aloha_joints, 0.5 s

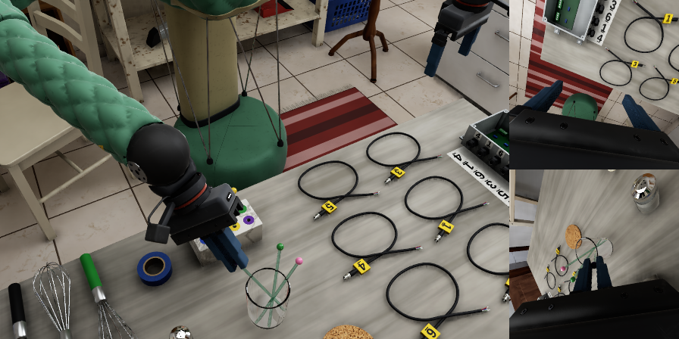R joints 106 69 -114 85 98 -43 59, 912 -626 130, 60 17 -78, -54 -64 -55, 10. L joints 94 22 -84 85 92 -98 63, 851 -18 215, 0 0 -100, 0 -100 0, 110. Torso joints 569. Camera 1211 -830 739, -52 42 -74, 63 78 0
[1.636, 0.383, -1.464, 1.480, 1.614, -1.702, 1.104, 1.00, 1.856, 1.212, -1.996, 1.478, 1.711, -0.742, 1.033, 0.09, 0.569]

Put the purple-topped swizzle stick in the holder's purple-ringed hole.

[1.637, 0.383, -1.463, 1.481, 1.615, -1.702, 1.104, 1.00, 1.969, 1.139, -2.025, 1.424, 1.692, -1.018, 1.046, 0.00, 0.568]
